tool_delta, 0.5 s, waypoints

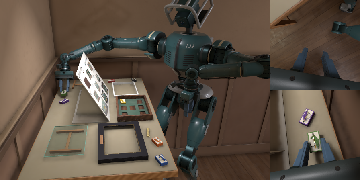R -438 607 1382, 5 81 -59, -100 0 -8, 29. L 269 559 1024, 1 100 0, 61 -1 79, 36. Base. Camera 648, 1 40 92, 100 -2 0

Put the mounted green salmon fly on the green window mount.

R661469388504510485471 L500500500 B500500500
